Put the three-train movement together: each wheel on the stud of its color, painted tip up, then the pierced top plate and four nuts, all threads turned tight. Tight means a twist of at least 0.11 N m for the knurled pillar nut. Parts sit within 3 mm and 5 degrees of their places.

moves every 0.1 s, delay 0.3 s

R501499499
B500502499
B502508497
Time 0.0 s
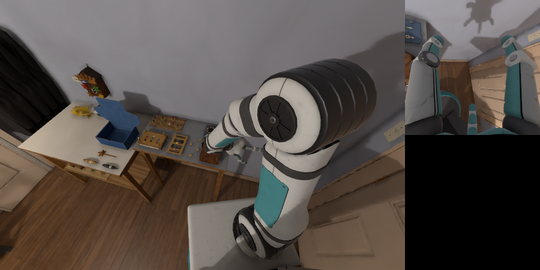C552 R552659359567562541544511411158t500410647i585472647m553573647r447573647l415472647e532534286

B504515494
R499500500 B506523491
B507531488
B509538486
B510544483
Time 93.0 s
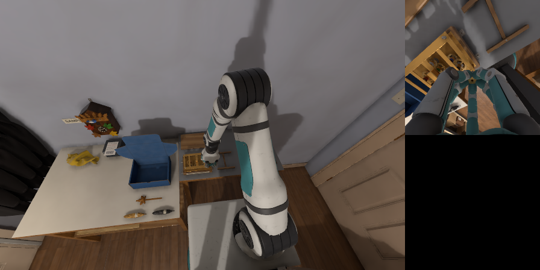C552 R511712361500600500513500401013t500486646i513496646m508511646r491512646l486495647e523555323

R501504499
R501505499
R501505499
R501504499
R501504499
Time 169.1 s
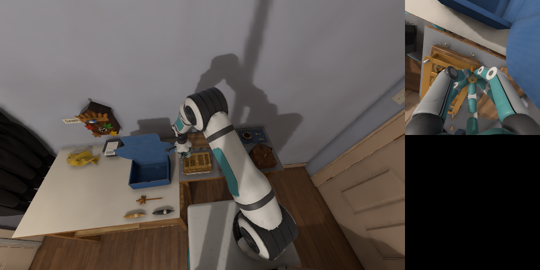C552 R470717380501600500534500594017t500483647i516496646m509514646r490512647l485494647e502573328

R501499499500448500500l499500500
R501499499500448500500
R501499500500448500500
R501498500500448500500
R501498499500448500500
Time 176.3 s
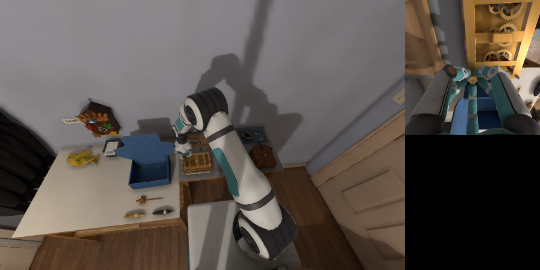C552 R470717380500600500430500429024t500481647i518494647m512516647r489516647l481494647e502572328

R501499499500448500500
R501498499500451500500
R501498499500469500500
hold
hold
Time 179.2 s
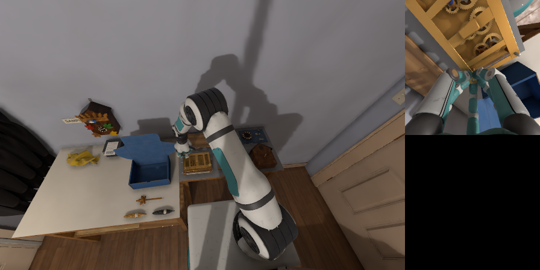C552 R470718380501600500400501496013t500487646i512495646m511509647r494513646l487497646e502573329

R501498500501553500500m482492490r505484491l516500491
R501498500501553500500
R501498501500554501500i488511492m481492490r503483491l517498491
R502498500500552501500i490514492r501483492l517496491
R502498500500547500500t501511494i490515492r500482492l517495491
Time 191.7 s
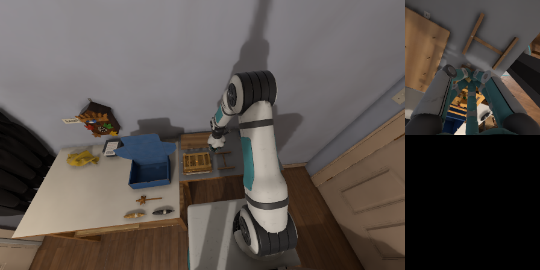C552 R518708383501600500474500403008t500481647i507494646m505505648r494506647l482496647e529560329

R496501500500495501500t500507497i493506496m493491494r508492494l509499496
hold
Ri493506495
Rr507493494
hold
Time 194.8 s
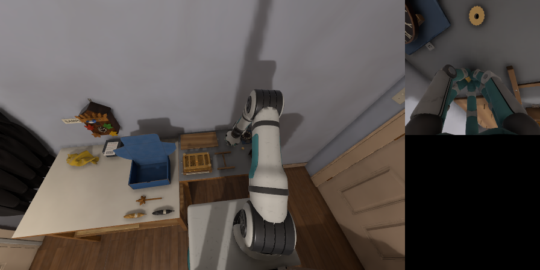C552 R550732414491597525404498473008t500481647i507494646m505506648r493506647l482495647e550584345

R501499499
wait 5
R500499499
hold
hold
R500499499
Rl509501495
hold
R500500499
R500501499500501500500
R500502499
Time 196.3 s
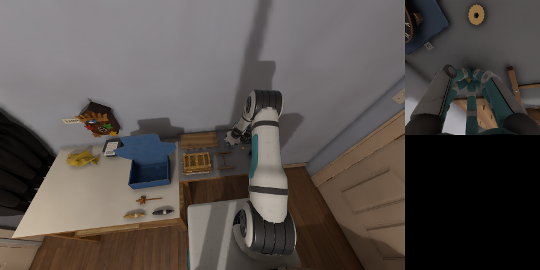C552 R549733413492597525404499473008t500481647i507494646m505506648r493506647l482495647e549585345

R500503499
hold
hold
hold
Rt500504498i495504496m495493495r506494495l507501497
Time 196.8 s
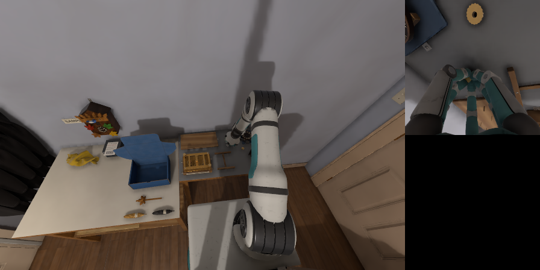C552 R549734413492597525403499474008t500481647i507494646m505506648r493506647l481495647e549586346

Rt500501500i498502499m498498499r502498499l502500499
Rt500499500i501500500m500500499r500501500l499500500
Rm500501500r500501500
Rm501501499r500501499
Rt500499500i501500500l499499500
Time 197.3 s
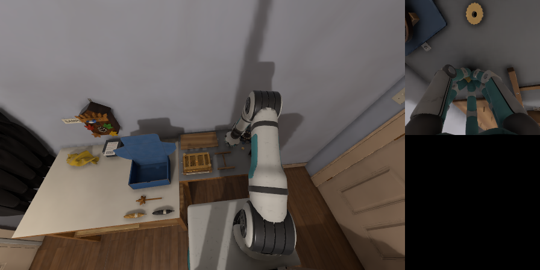C552 R549734413492597525403499474009t500480647i507494647m505506648r492507647l481495647e549586346

Rt500497500i503500500m502502500r499502500l497499500
Rt500494500i509499500m504506500r496507500l494497500
Rt500491500i515498500m508511499r493512500l492496500
Rt500491500i516498501m511516499r492513500l492496500
Rt500495500i512498501m508512500r494510500l495498500
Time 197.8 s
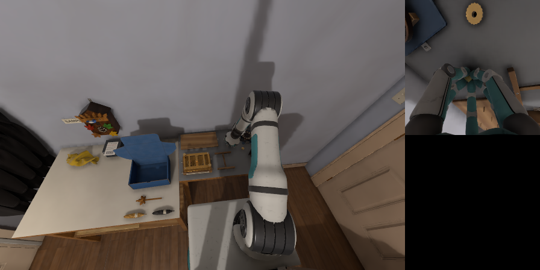C552 R549734413492597525403499474014t500478647i509493647m507508648r491509647l479495647e549586346

R501499499t500499500i510498501m504507500r497506500l498499500
Rt500502500i509499501l501500500
Rt500503500i509499501m501501500r500501500l502500500
R500499499i508499502
hold
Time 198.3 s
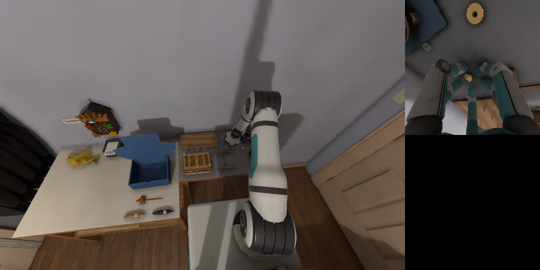C552 R549734414492597525403499474042t500469647i523492645m516522647r483522647l471491647e549586346

Ri506499503
R501499498l501500500
Ri506499503
R501499499
R500498499
R500495499i504498502
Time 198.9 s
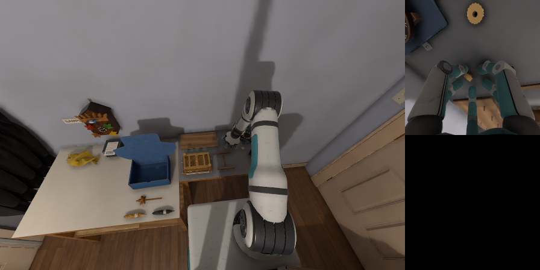C552 R549733413492597525403499474041t500472647i527492646m517523647r483523647l473491647e549585346

R500491499499500500500
R501491501495500499500i499500500
R501493502490500497500i496501499
R502496503488500496500
R503497503488500496500
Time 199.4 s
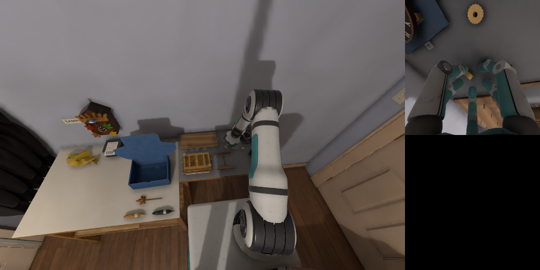C552 R549731413492597524403498474041t500472647i531490648m517523647r483523647l473491647e549584345

R502498502490500496500i498500499
R501498501492500497500
R501498500
R501498500498500499500
hold
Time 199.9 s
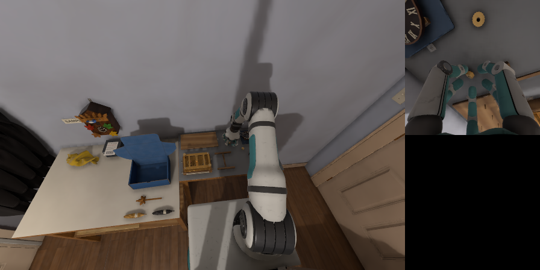C552 R550730414498600505403500474041t500472647i528491647m517523647r483523647l473491647e547588347

hold
hold
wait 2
R498501497t500504500i497501500m498497500r502497500l504502500
R496503496t500506500i495502500m497496500r503496500l505502500
R497503495r503496500l505502500
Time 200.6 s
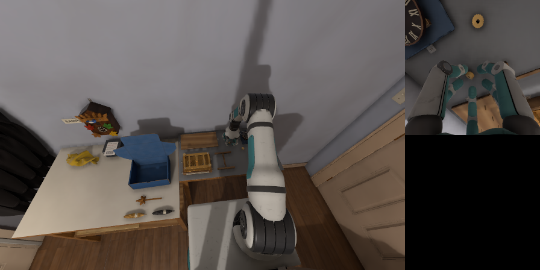C552 R550729415500600500403500474041t500472647i527491647m517523647r483523647l473491647e546589347

R499502494t500502500i498501500r501498500l502501500
R501501494t500504498i495502498m497495498r504495498l506502498
R502501494t500501500i499501500m499499500r501498500l502500500
R502501495t500502499i498501499m499499499r502498499l502501499
R502500495500499500500t500499501i500500501m500500501r500501501l499500501
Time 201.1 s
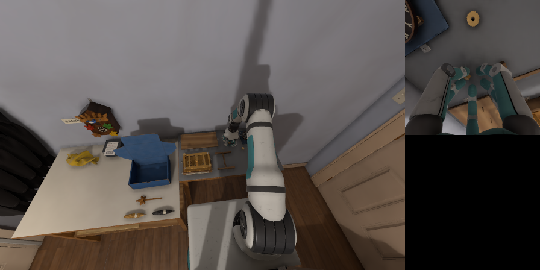C552 R549731413500600500403500474031t500477647i522493647m514519647r486519647l478493647e546589347

R502496497500496500500l499500500
R501493500500491500500
R501494504500480500500
R501496506500470500500
R502498507500466500500
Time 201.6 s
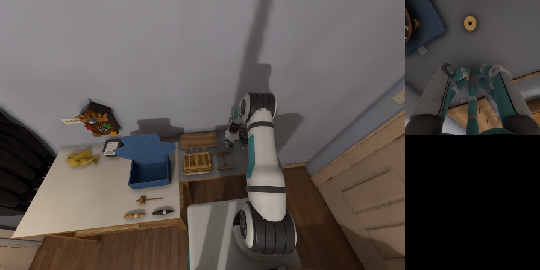C552 R550731411500600500405500470028t500478647i521494647m513518647r488518647l480494646e546588347

R502499507500466500500
R501499505500472500500
R501499503500480500500
R501499501500488500500
R501499500500494500500
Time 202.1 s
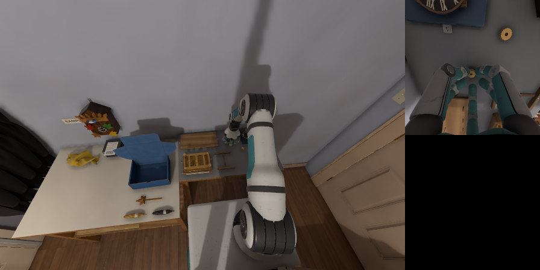C552 R550729415500600500434500424028t500478647i521494647m513518647r488518647l480494646e546589347

hold
R500499499
hold
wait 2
R500506498
R500512497501500501500
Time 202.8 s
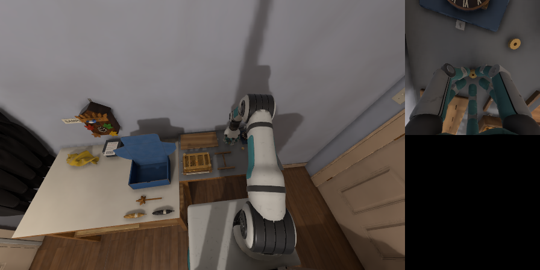C552 R550729415500600500447500415028t500478647i521494647m513518647r488518647l480494646e546590348

R500512498
R501507499
R501503499
hold
hold
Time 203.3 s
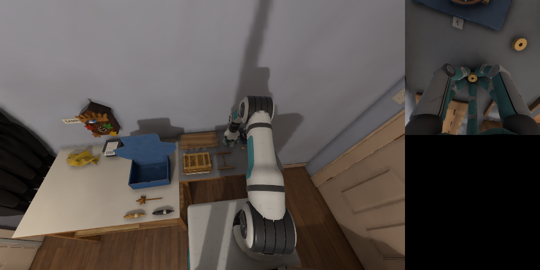C552 R550734415500600500447500415028t500478647i521494647m513518647r488518647l480494646e547593348

Rt500502500i498500500m499498500r501498500l501500501
Rt500506500i495501500m497496500r503495500l504501501
Rm497496500l505501500
Rt500506500i494502500m497496500r504495500l506502500
Rt500506499i494502499m497495499r504495499l506502499
Rt500506500i494502500m497495500r504495500l506502500
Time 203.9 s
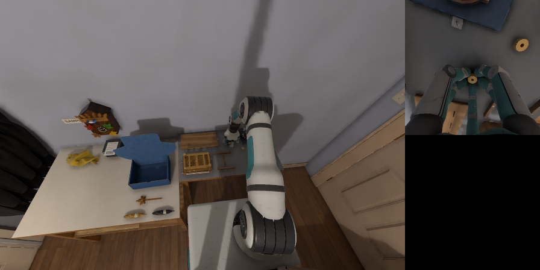C552 R550734415500600501447500415022t500482647i518494647m511515647r489515647l481494647e547594349

Rt500501499i498501499m499499499r501498499l502501499
Rt500504497i494502496m496495496r504494495l506502496
Rt500508495i489503493m493491493r507490492l510503493
Rt500510494i487504492m491489492r509488491l513504492
Rm492490493r508489493
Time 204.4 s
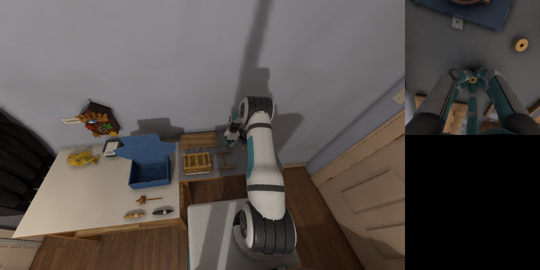C552 R550734415500600501447500415015t500486648i515495648m510513648r491512648l486495648e547593349

R500497499t500509495l511505493
R500495499
R499489498500499500500
R495483495500498500500
R485477488500494500500
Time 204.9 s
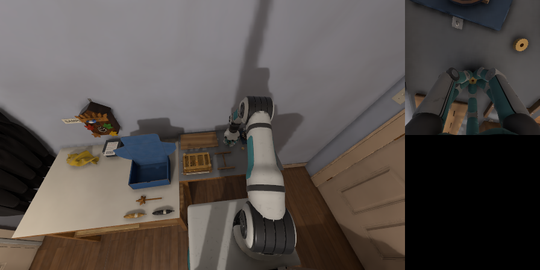C552 R550734415500600501447500415013t500487646i514496646m509512646r492512647l487495646e547593349

R474473480500489500500
R467472475500485500500
R464474472500483500500
R462475471499483500500
R462476471499483500500
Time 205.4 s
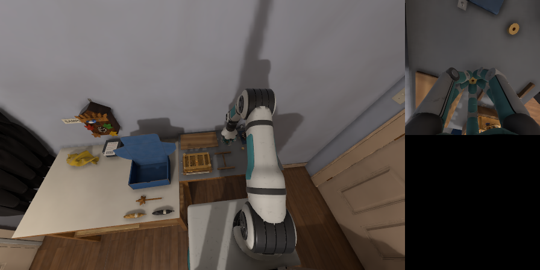C552 R542723409500600501458500409013t500487646i514496646m509512646r492512647l487495646e543583345

R462478471500483500500
R462480471500483500500
R466484474499485500500t500508496i487502493m491490493r509489492l510505494
R471488478499487501500
R478494483499490501500
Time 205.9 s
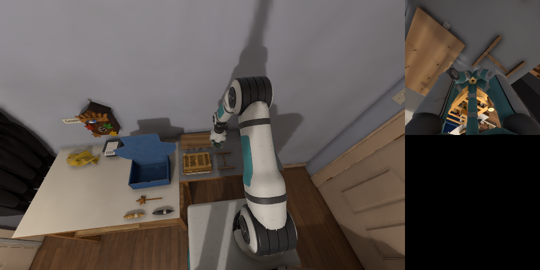C552 R521711394500600501489501401013t500487646i514496646m509512646r492512647l487495646e532567335

R485498487500493501500
R493500493500496500500
R498501496
hold
R501500499500500501500
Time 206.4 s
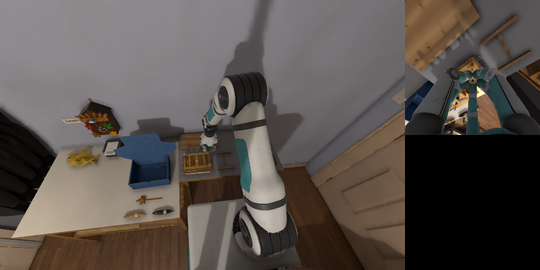C552 R508707385500600501508501400013t500487646i513495646m509512646r492512647l487496646e525561328

hold
hold
hold
hold
hold
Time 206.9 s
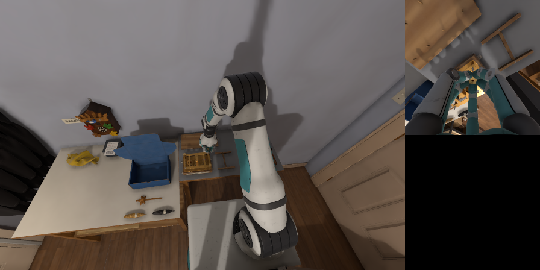C552 R508708384500600500509500400013t500487646i513495646m509512646r492512647l487496646e524561328

R502499499
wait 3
R501500500
R501501500
R501502500
R501503499i488503493r508488492
R501504499
R501504499
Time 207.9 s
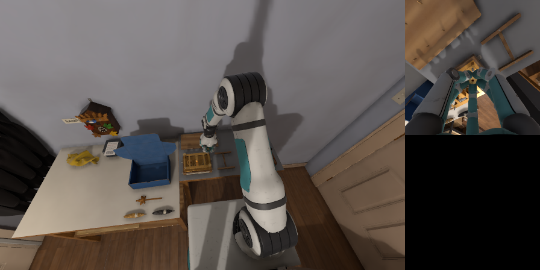C552 R508708385500600500509500400013t500487646i513495646m509512646r492512647l487496646e524561329

R501504499
R501505499
R501505499
R501504499
R501504500m490491492
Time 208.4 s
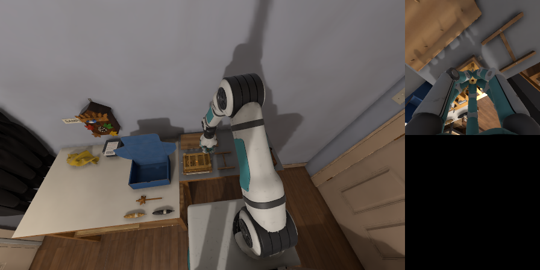C552 R508710385500600500509500400013t500487646i513496646m509512646r492512647l487496646e524563330

R501504499
R501505499
R501505499
R501504499
R501504499
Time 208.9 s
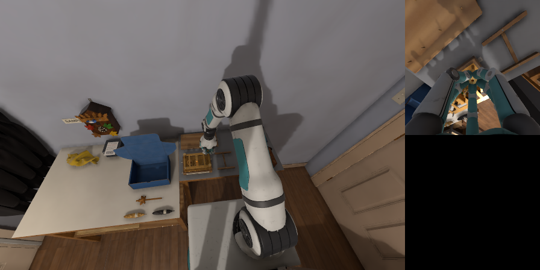C552 R508714385500600500509500400012t500487647i513496646m509512646r492511647l487495646e523565332

R501504499
R501505499
hold
R501499499
hold
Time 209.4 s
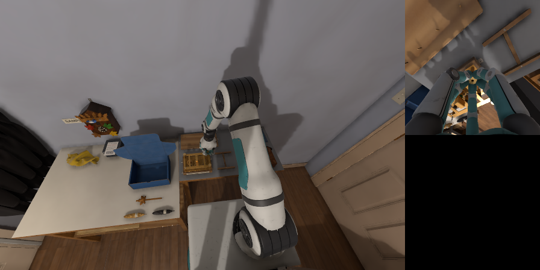C552 R508717385500600500509500400012t500487647i513496646m508512646r492511647l486495646e523567333

Rt500509495m491490493
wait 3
R501499499500511500500
R501499499500524500500
R501499499500537500500
R501499499500547500500
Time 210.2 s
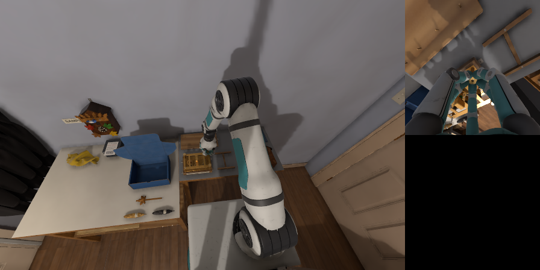C552 R508717385500600500507500400012t500487646i513496646m509512646r492512647l487496646e523567333

R501499499500552500500
R501499499500554500500m491490493
R501499499500554500500
R501499500500554500500l510505495
R501499500500554501500
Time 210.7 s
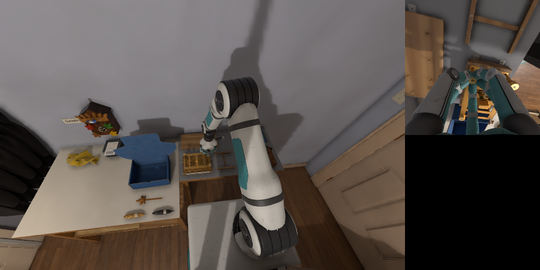C552 R508717384500600500434500425013t500487646i513496646m509512646r492512647l487496646e523567333

R501499500500553501500
R501499500500553500500
R500499500500554500500
R500499500500554500500
R501499500500553500500
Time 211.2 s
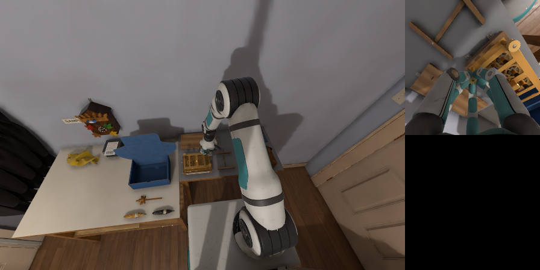C552 R508717385500600500401500514013t500487646i513496646m509512646r492512647l487496647e523567333

R501499500500553501500
R501499500501554501500
R501499500500554500500
R501499500500554500500
R501499500500554500500
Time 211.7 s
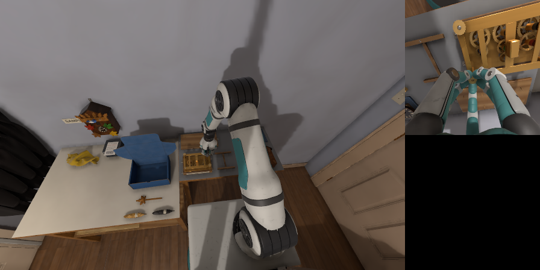C552 R508717384500600500458500591012t500486647i513495646m509512646r492512647l487496647e523567333

R501499500501553501500
R501499500501553501500
R501499500500554500500
R501499500500554500500
R501499500500553500500
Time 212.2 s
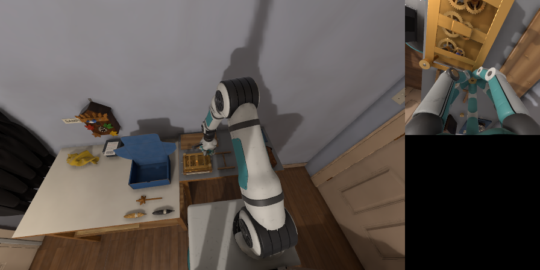C552 R508717384500600500554500584012t500486647i513495646m509512646r492511647l487496647e523567333

R501499500501553501500
R502499500501554501500
R502499500500554500500
R501499500500554500500i489504494m491491494l511504494
R501499500500553500500
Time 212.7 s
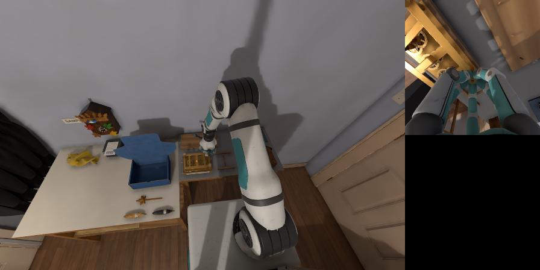C552 R508717384500600500600500501012t500487647i513495646m509512646r492512647l486496647e523567333

R501499499500550500500
R501499499500532500500
hold
hold
hold
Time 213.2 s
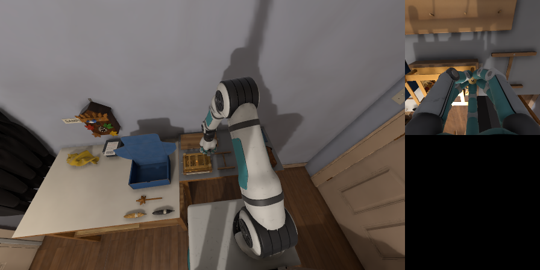C552 R508717385500600500559500420013t500487646i513496646m509512647r492512647l487495647e523567333

R502499499500499500500t500505498i494502497m495495497r504494497l505503497
R502499499500497500500t500501500i499500500m500499500r500499500l501500500
R501499499500493500500t500499500i501500500m500501500r500501500l499500500
R501499499500487500500m501501500
R501500499501472500500t500499499i501500499r500501499l499500499
R501500499501457500500t500499499i501499499m501501499r500501499
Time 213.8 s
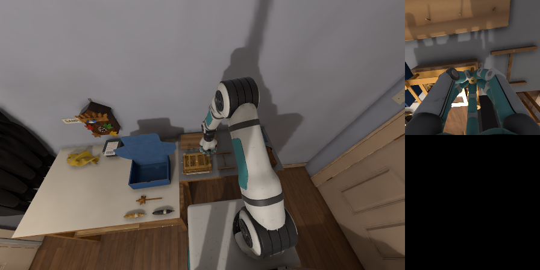C552 R508717385500600500558500418014t500486647i514496647m509512647r491512647l486495647e523567333

R501499499500450500500t500496499i504498499m502503499r498503499l496499499
R502499499500449500500t500495500m502503500r498503499
R502499499500448500500t500497500i502499500r498503500l497499500
R501499499500448500500i501500501r499501501
R501499500500448500500i500500501
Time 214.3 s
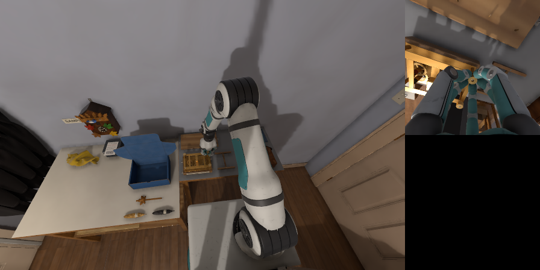C552 R508717384500600500593500464018t500484646i516495646m510514646r490514647l484495646e522567333

R501499499500449500500r500499500
R501499499500449500500
R501499499500448500500
R501499499500448500500
R501499499500448500500
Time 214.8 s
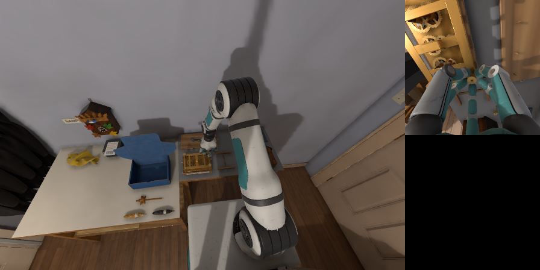C552 R508717385500600500583500556024t500480646i519494647m512516647r488516647l482494646e523567333

R501499499500448500500
R501499499500448500500
R501499499500449500500
R501499500500449500500
R501499500500448500500
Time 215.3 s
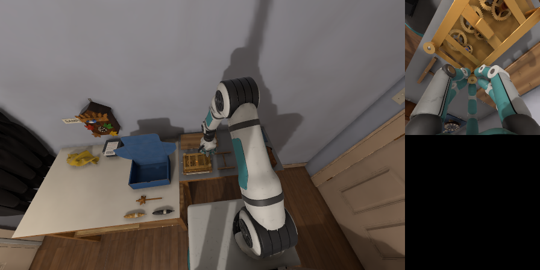C552 R508717384500600500501500600024t500480646i519494647m512516647r488516647l482494646e523567333

R501499499500448500500
R501499499501448500500
R501499499501448500500
R501499499500448500500
R501499499500449500500
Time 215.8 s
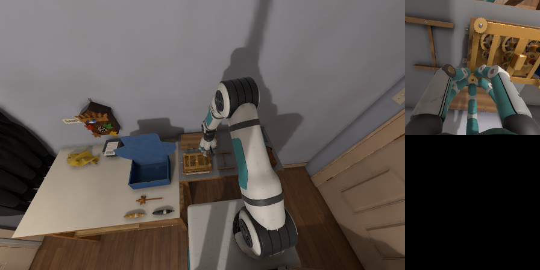C552 R508717385500600500418500558024t500480646i519494647m512516647r488516647l482494646e523567333

R501499499500449500500
R502499499500448500500
R501499499500448500500
R501499499501448500500
R501499499501448500500
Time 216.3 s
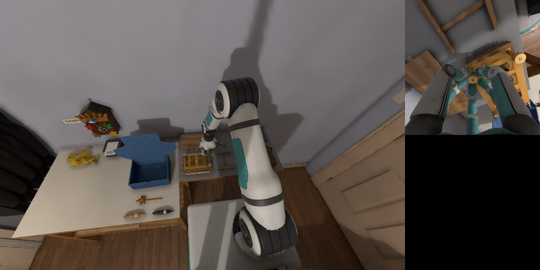C552 R508717385500600500406500466024t500480646i519494647m512516647r488516647l482494646e523567333

R501499499500448500500
R501499499500449500500
R501499499500462500500
R501499499500482500500
hold
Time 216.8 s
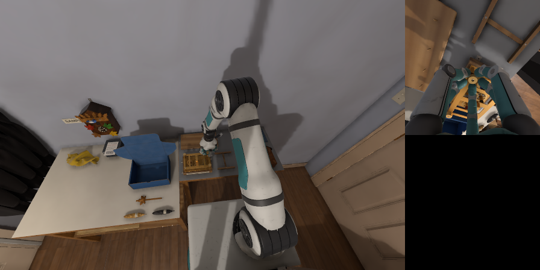C552 R508717385500600500475500403024t500480646i519494647m512516647r488516647l482494646e523567333

hold
R502499499501502500500t500501500i498501500m498498500r502498500l501501500
R502499499500503500500t500504500i495501500m497496500r503496500l504502500
R501499499500507500500r503496500
R501499499500513500500t500504500i495502499m497495499r503496499l505501500
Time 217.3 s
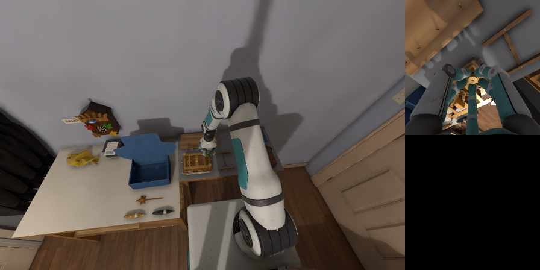C552 R508717385500600500509500400024t500480646i519494647m512516647r488516647l482494646e523567333

R501499499500528500500t500504500i494502499m497495499r501499499l505501500
R501499500500543501500t500504501i499501500m499499500l501500500
R501500500500550501500t500501499i496501498m497498498r502496498l504501498
R501500499500552500500t500504497i492503495m493493495r505492496l508502495
R500500499500552500500t500506495i487504492m490489492r508488493l512504493
